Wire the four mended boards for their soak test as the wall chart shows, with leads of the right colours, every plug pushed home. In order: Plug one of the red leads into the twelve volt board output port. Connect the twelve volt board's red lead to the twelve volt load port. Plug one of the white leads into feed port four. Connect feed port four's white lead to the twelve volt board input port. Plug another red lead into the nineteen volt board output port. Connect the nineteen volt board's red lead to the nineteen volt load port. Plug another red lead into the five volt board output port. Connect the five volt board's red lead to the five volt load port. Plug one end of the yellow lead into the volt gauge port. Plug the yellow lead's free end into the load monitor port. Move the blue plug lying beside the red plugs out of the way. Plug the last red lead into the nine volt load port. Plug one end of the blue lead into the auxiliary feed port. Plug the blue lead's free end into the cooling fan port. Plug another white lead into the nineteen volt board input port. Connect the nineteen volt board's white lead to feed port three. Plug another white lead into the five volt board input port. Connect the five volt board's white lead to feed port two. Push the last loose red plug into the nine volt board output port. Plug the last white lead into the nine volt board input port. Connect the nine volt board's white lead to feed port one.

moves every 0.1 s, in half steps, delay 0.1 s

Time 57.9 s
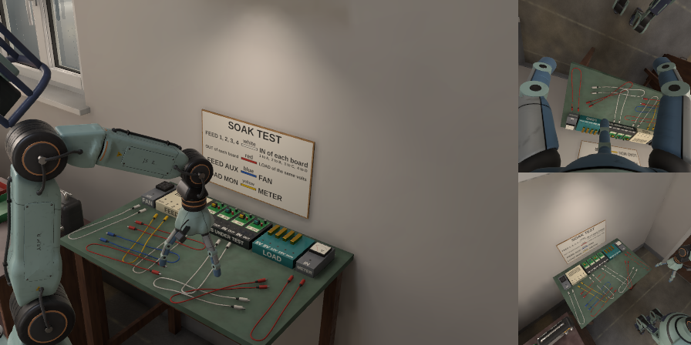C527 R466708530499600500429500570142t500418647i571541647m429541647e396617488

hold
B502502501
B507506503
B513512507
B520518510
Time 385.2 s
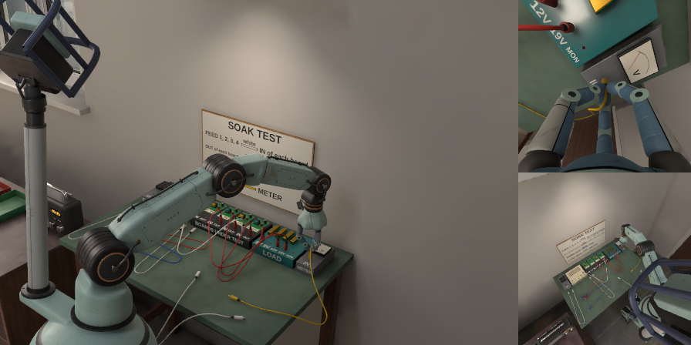C527 R550764628500600500600500491000t500493647i508507647m494504646e480676582

hold
hold
hold
Rt500495500i502501500m494504500
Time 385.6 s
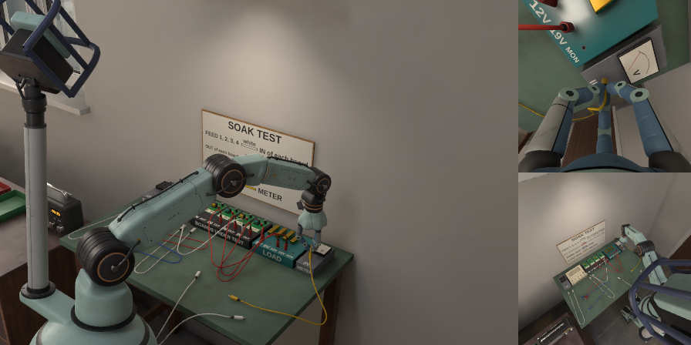C527 R550764628500600500600500491000t500493645i508506647m494504645e480676582

Rt500492500i504502500
Rt500490500i504503500m493504500
Rt500495500m498501500
Rt500501500i501500500m500500501
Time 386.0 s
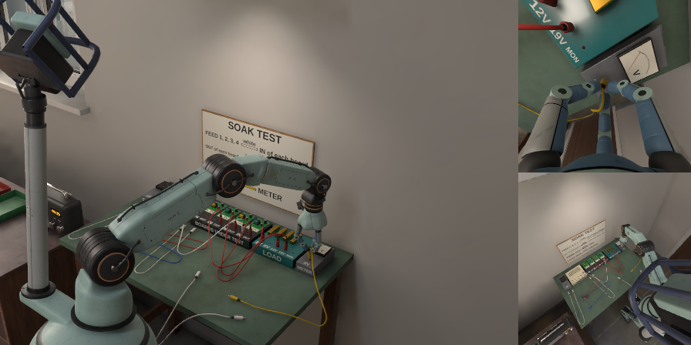C527 R550764628500600500600500491014t500484645i511508647m488507645e480676582

Rt500504501i500498500
Rt500503501
hold
hold
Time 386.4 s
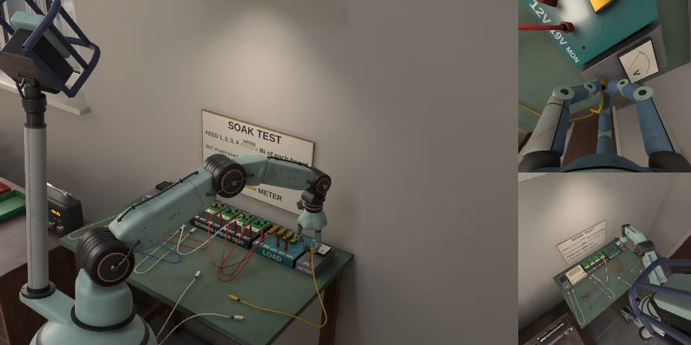C527 R550764628500600500600500491011t500487646i512507647m488507646e480676582

hold
R498496505
R497494508
R498496505
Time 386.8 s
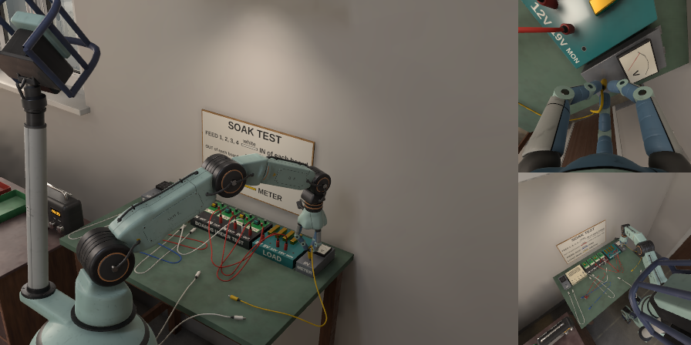C527 R550764628500600500600500491011t500487646i512507647m488507646e480676583

hold
hold
hold
hold
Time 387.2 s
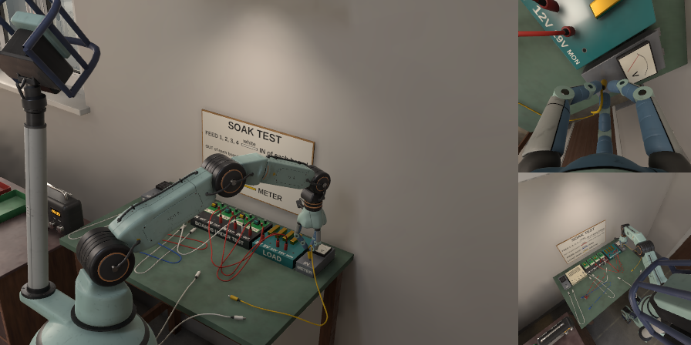C527 R550764629500600500600500491011t500487646i512507647m488507646e480676583

Rt500507499i494496499m506496499
hold
hold
Rm506496498
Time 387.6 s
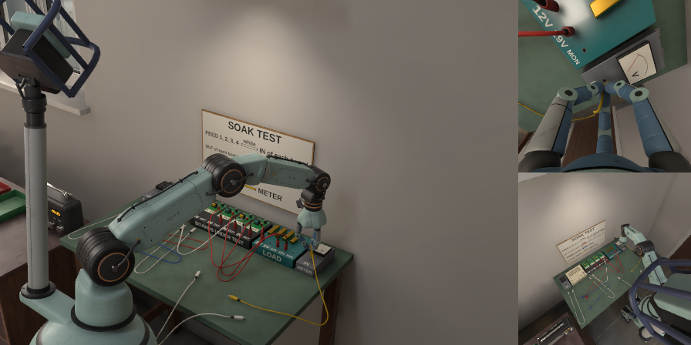C527 R550764629500600500600500491003t500490647i507504646m491506647e480676583

Rm509493497
Rm509493496
Rm511492494
Rm513491491
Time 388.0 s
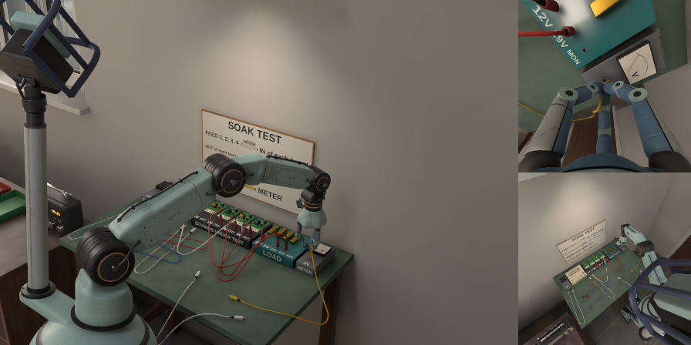C527 R550764629500600500600500491002t500489647i507503646m492504648e480676583

hold
hold
hold
R503500492
R506500484m513492491
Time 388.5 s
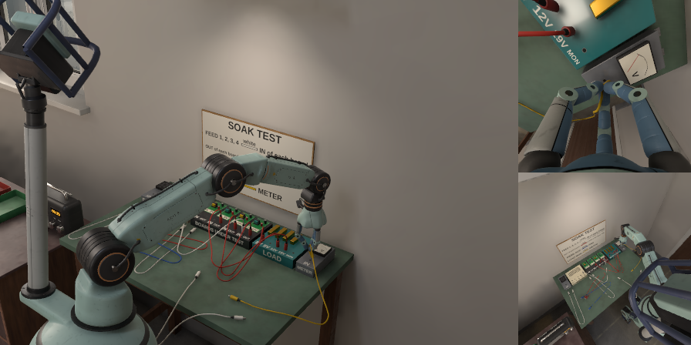C527 R550764629500600500600500491002t500489647i507503646m493504647e480676583

R505498487m513493491
hold
Rm514493491
hold
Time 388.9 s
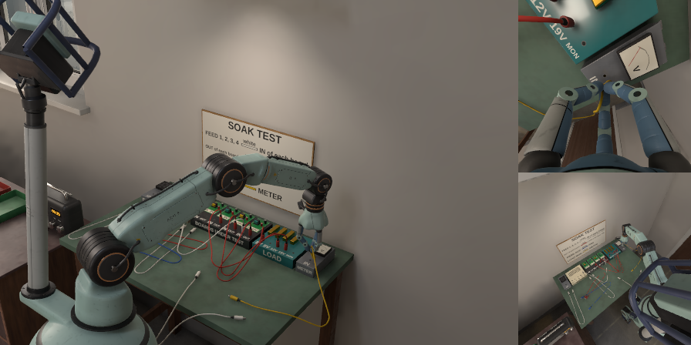C527 R551763626500600500600500491002t500489647i507503646m493504647e481675582

hold
hold
R491498504
R483496507
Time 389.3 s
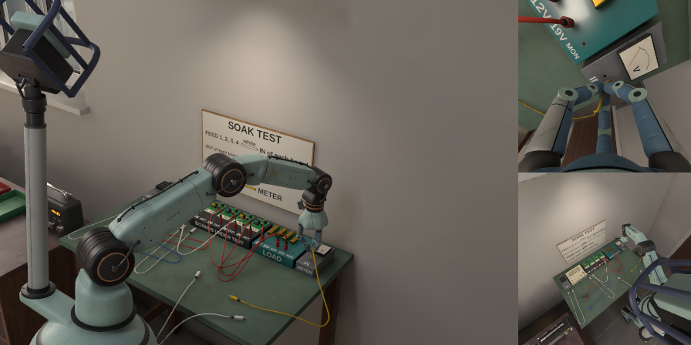C527 R551763626500600500600500491002t500489647i507503646m493504647e481675582

R480496509m513492491
R481500506
R490502502
R499504498
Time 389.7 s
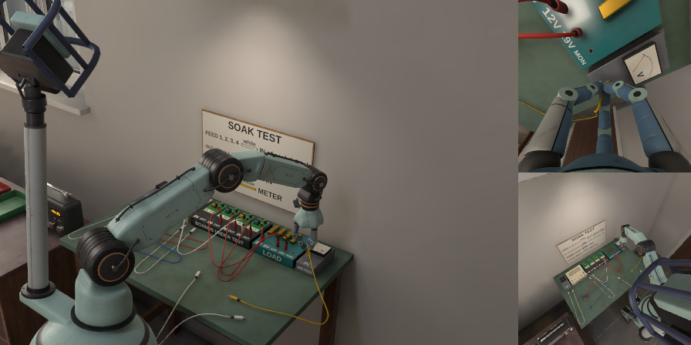C527 R547763628500600500600500491002t500489647i507503646m493504647e478672582

R503508497
R503508497
R501506497
R500506500t500505498m513491491
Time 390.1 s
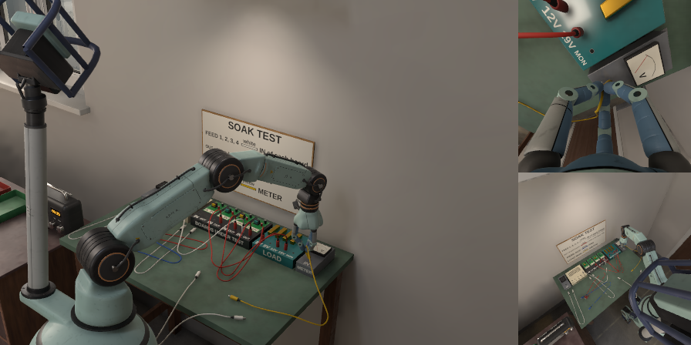C527 R547764628500600500600500491002t500489647i507503646m493504647e479672582

Rt500507497
R502502499t500511496
R510500498t500514494
R517498499t500517492
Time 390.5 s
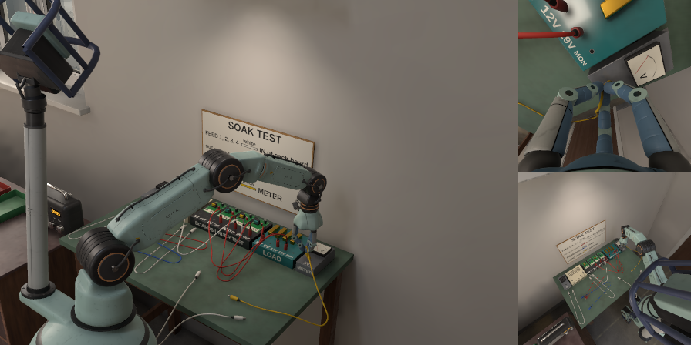C527 R547765627500600500600500491001t500490647i507503646m493504647e479672582

R522498499t500518490
R519500498t500518489i498500499m511488491
R513502499t500517488i498499498m510486491
hold
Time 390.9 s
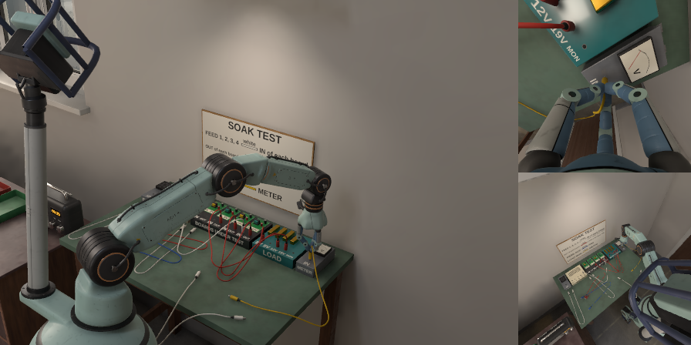C527 R551764627500600500600500491000t500494646i506504646m493507646e481676582

hold
hold
hold
hold
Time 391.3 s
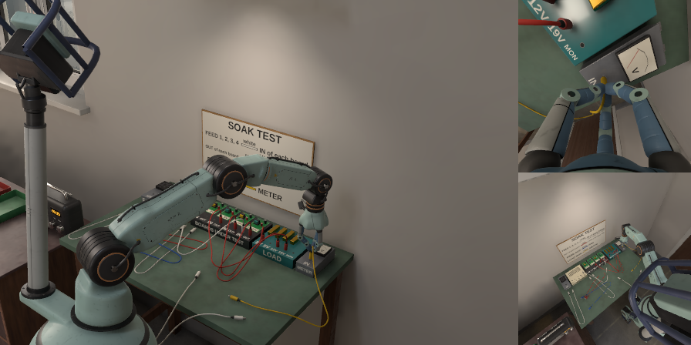C527 R551764627500600500600500491000t500494645i506504645m493507646e481677582

hold
hold
hold
hold
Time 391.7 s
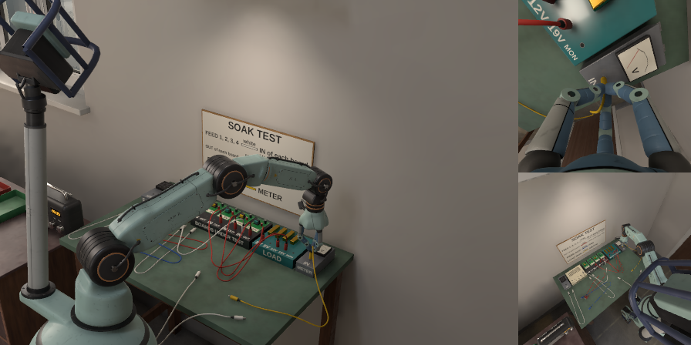C527 R551764627500600500600500491000t500494645i506504645m493507646e481677582

hold
hold
hold
hold
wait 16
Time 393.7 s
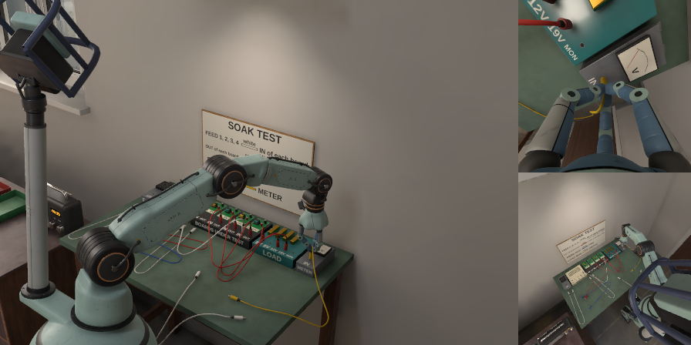C527 R551764627500600500600500491000t500494645i506504645m493507646e481677582

hold
hold
hold
hold
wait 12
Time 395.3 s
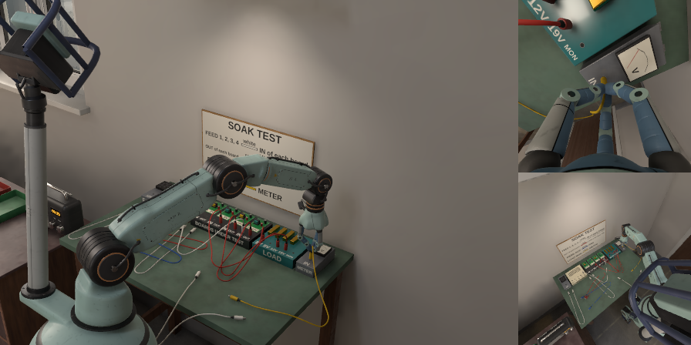C527 R551764627500600500600500491000t500494645i506504645m493507646e481677582

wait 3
R500504500
R500510500
R499514498
R499514498t500499500i499499500m502495499
R500514500t500498501i498498501m503491499
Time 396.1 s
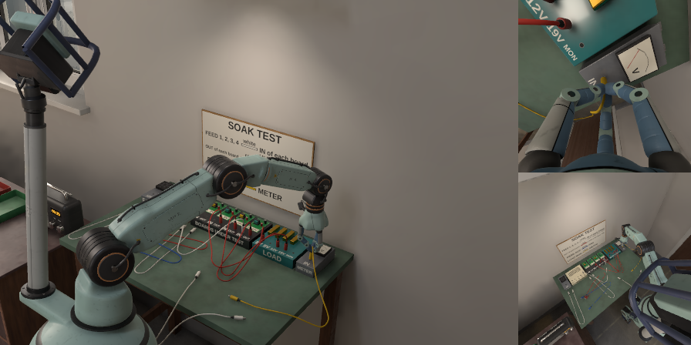C527 R551765627501600500600499491000t500495645i506504645m493507646e481677582

R498516501i497498501m503488498
R498518501t500500501m503486498
Rt500503500i495500499m504484496
R500518500t500506499i494501497m507483493
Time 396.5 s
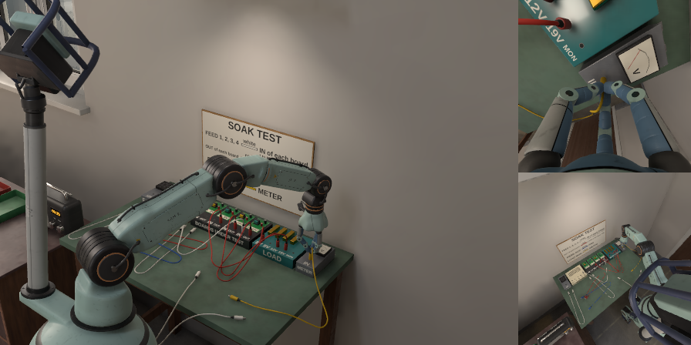C527 R551765627501600500600499491001t500491647i506502647m492505648e481677582

R500516500
hold
R500518500
R500520500t500505496i501499498m503499497
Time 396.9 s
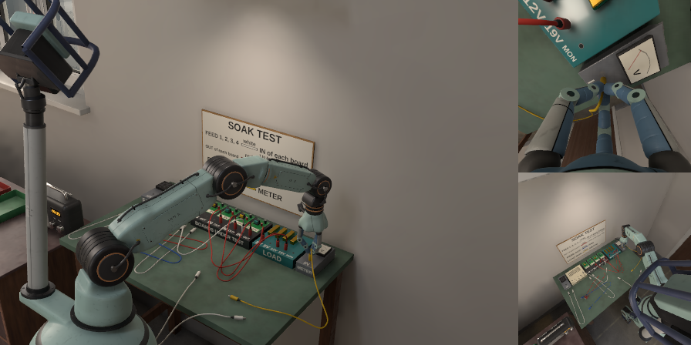C527 R551766627501600500600499491000t500491648i505504646m492504648e481677582

Rt500508494i502499498m502500497
Rt500510493i502498498
Rt500510494i501496498m505494495
Rt500509497i499496499m509489493
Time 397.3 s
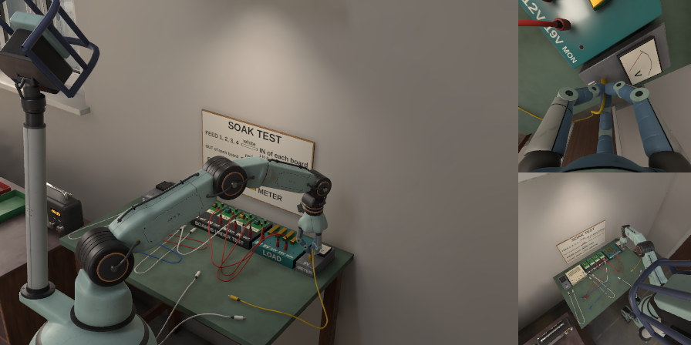C527 R551767627501600500600499491002t500494644i507504645m491508647e481678583

Rt500507500i497498501m508486494
hold
hold
hold
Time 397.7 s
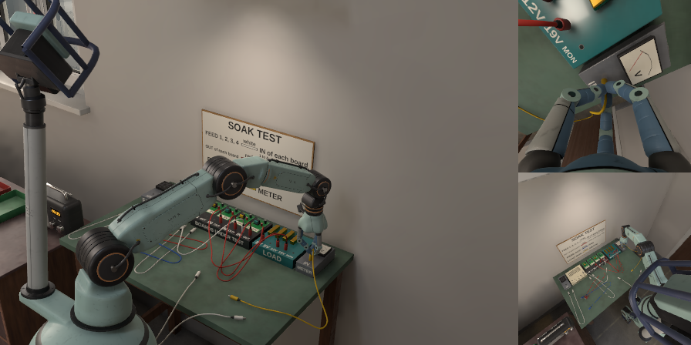C527 R551767627501600500600499491002t500496645i508504647m491509647e481678583

R502504499
R502496499
R502498499
hold
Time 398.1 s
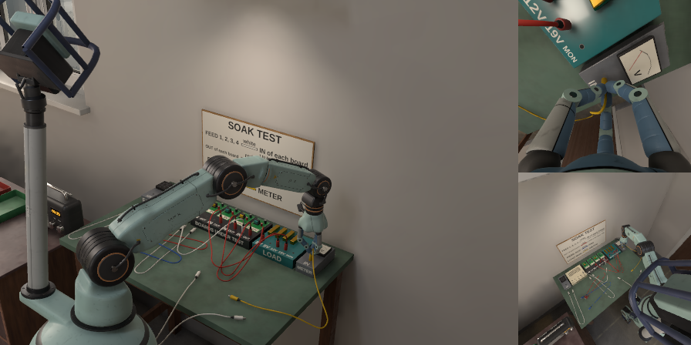C527 R551766627500600500600500491002t500496646i509504648m491509648e481677582

R502500499
hold
Rt500498499i497499498m508487493
Rt500497499m507489495
R500498500t500497498m506490495
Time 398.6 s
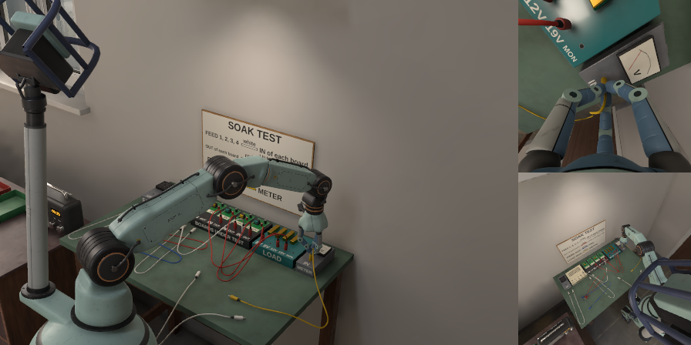C527 R551766627500600500600500491002t500494646i509504647m491508648e481677582

R500496500m506493496
R500496500t500503499m505494497
Rt500508499
hold
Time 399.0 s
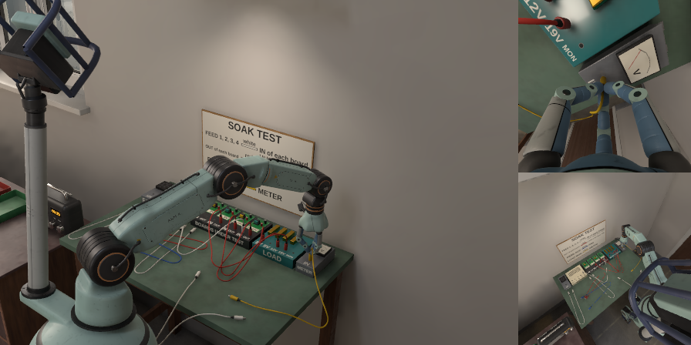C527 R551766627500600500600500491003t500490645i507504646m490503647e481677582

hold
hold
Rt500492499i507504500m493504501
Rm493503500
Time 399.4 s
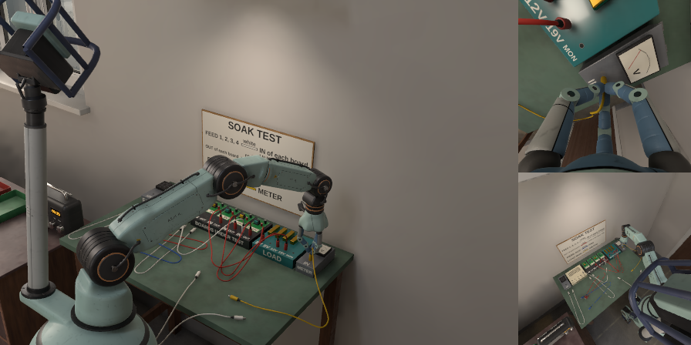C527 R551765627500600500600500491002t500492647i506504646m490506648e481677582

Rt500492499i507503500m493504500
Rt500490500i509505501m496502499
Rt500493501i509505501m499501499
Rt500497501i510506501
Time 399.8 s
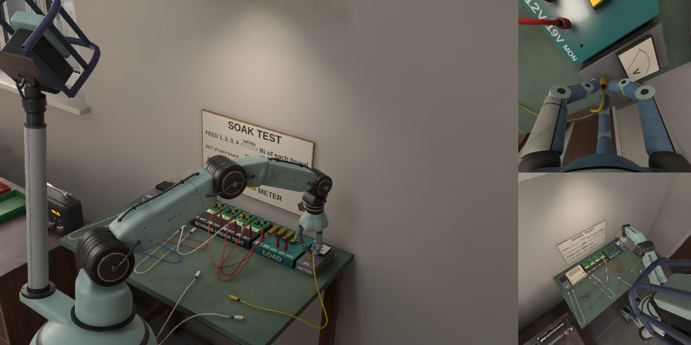C527 R551765627500600500600500491020t500482646i515508646m483509648e481677582

Ri510506501m500500499
Ri511506501
Ri511506501
Ri511506500
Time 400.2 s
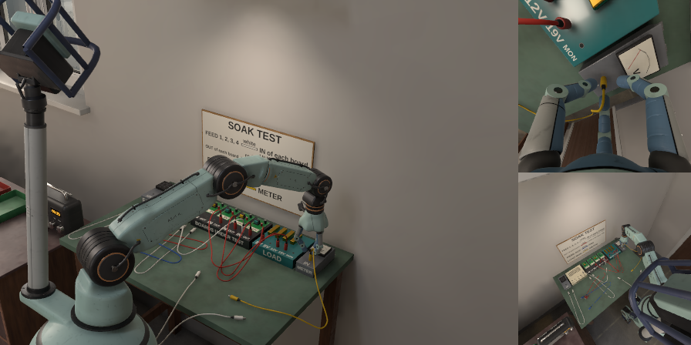C527 R551765627500600500600500491031t500479646i527515647m484509647e481677582

Ri511506500
Ri511506499
R501496502i510506499
R507472512
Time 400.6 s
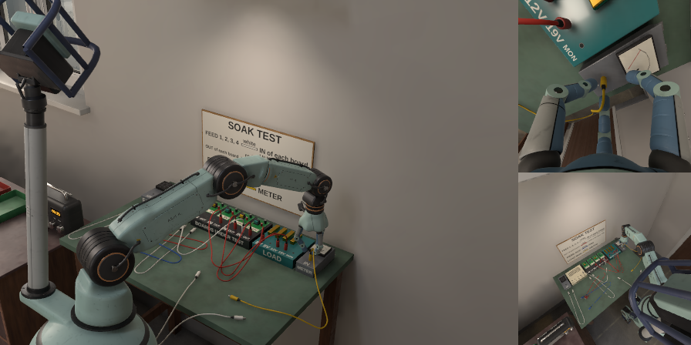C527 R551765627500600500600500491041t500479647i540523648m483509647e481677582

R514444522500498500500
R512422519500488500500
R500418504500476500500
R473440479500464500500
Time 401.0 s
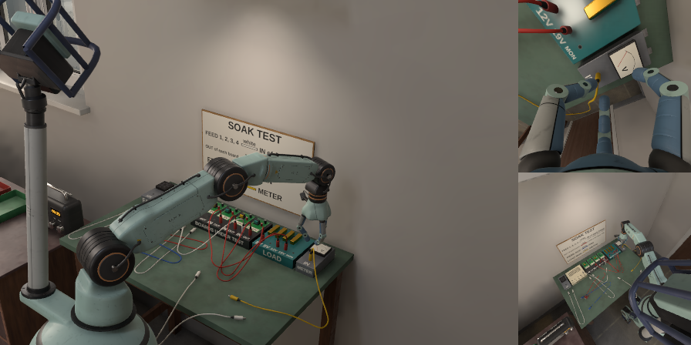C527 R553754631500600500600500495047t500479647i546527647m483509647e481679583

R448468455500458500500
R433486440499454503500
R426496434499450503500
R425502432498450501500
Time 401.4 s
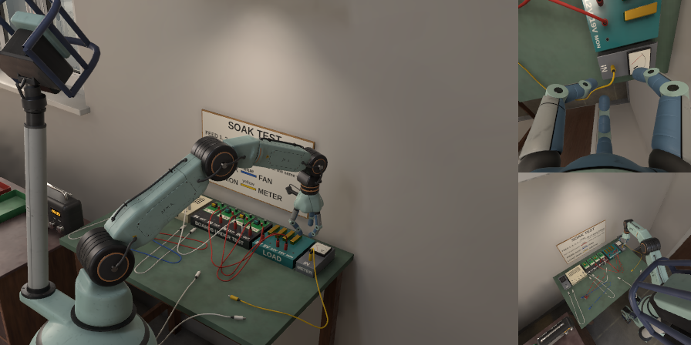C527 R543746622500600500597500526047t500479647i546527647m483509647e473659577

R425502432498450501500
R425502432498450501500
R424502430498452501500
R424502430499452503500
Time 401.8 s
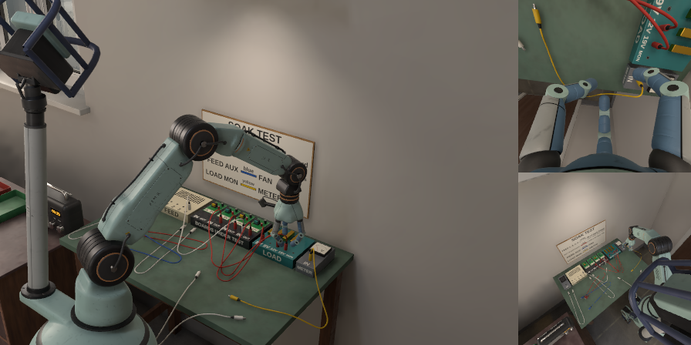C527 R527746607501600500580499561047t500479647i546527647m483509647e461641569

R425502432499450503500
R425504432498450501500
R425506432498450501500
R430522439499452503500
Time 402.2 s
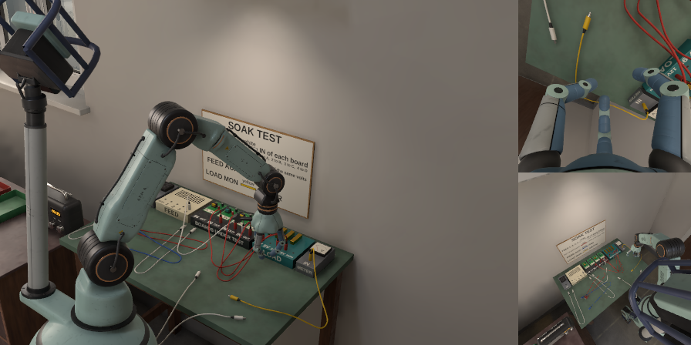C527 R510747592501600501551499586047t500479647i546527647m483509647e449630561

R440548445499450503500
R460574463498450501500
R483588486498452501500
R494588496498466501500
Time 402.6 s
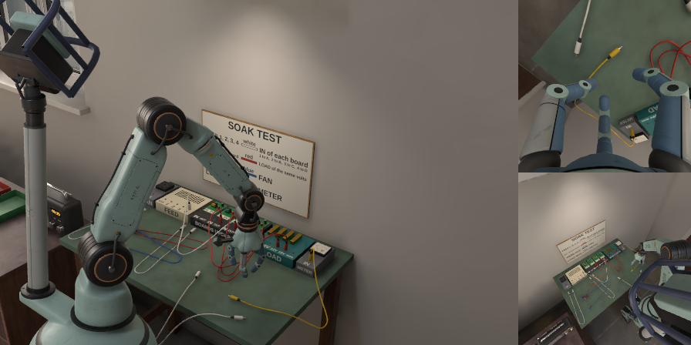C527 R497757580500600501517499599047t500479647i546527647m483509647e446628558

R500574500500486500500
R499548498
hold
hold
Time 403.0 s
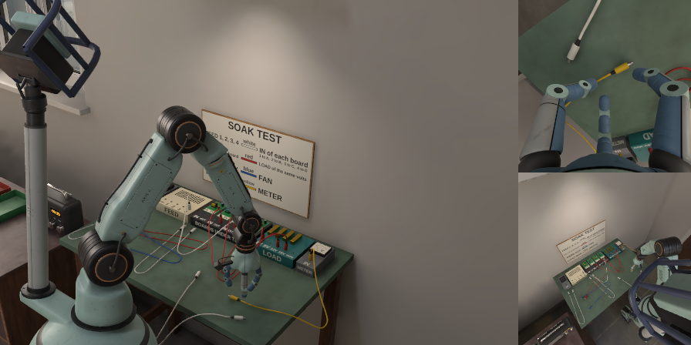C527 R496772580499600500501500600047t500479647i546527647m483509647e456635563

hold
hold
R497520503499500498500
R496538506498500496500
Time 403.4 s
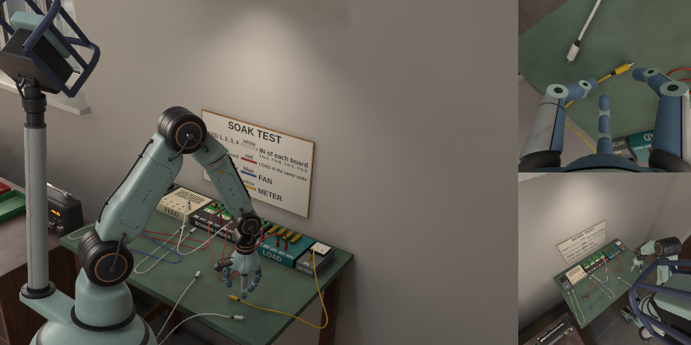C527 R496773580499600500501500600047t500479647i546527647m483509647e456635563

R497536503
R498526501
R498516501
R498510501
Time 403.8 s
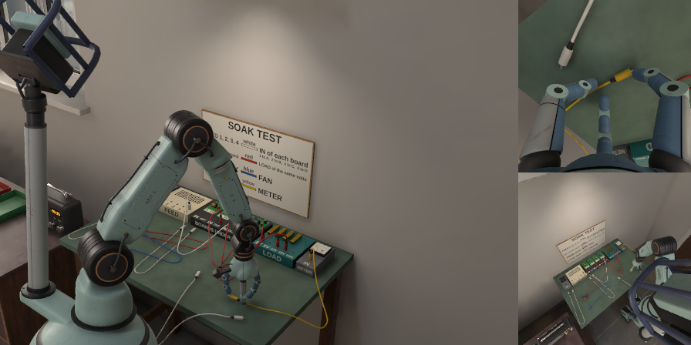C527 R496780580501600499501501600047t500479647i546527647m483509647e460639566

R499508503
R497508503
Ri501501500
hold
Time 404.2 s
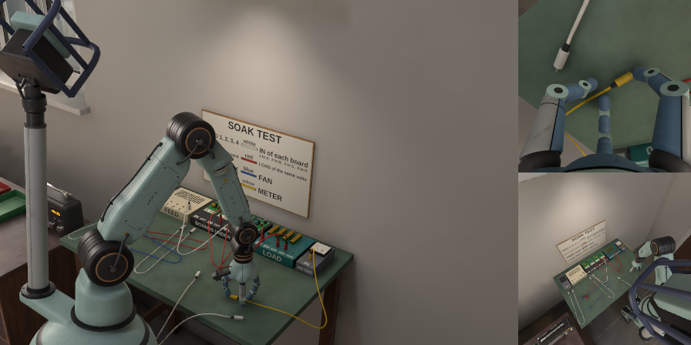C527 R495782581501600500501500600047t500479647i547527647m483509647e461640567

hold
Ri501501499
Rt500509500m507496500
R500502500t500510500i500500499
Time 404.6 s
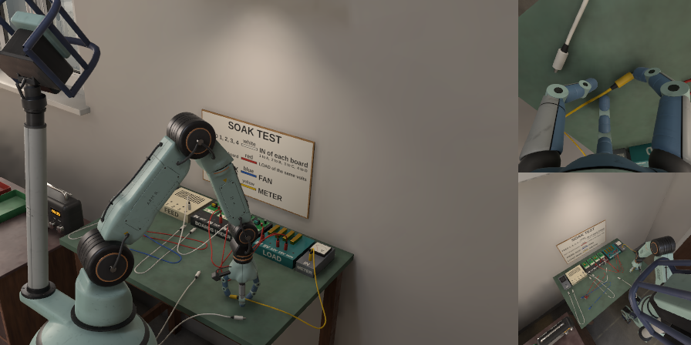C527 R495782581501600500501500600047t500479647i547527647m483509647e461640567

Rt500511499i499500500m508496499
Rt500508499i499499501m507496498
Ri499499502
Ri498498502
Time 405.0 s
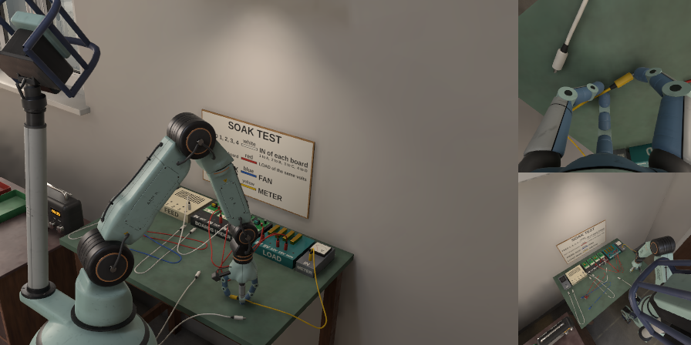C527 R495782581501600500501500600034t500491646i548528646m491505646e461640567

Ri497498502
Ri497497501
Ri496497500
Ri497498498
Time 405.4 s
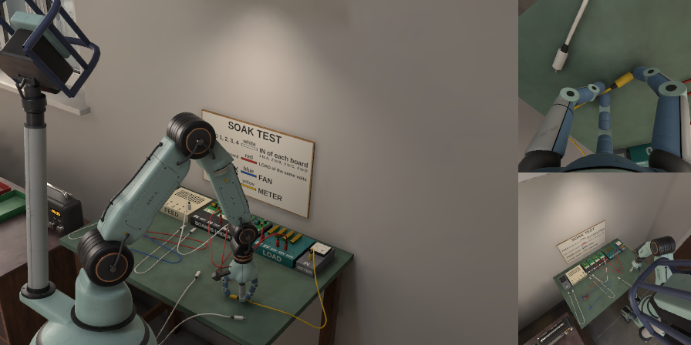C527 R495782581501600500501500600033t500492647i547527648m491505647e461640567

Ri499500498
Ri500501497
Ri500502498
Ri501502499
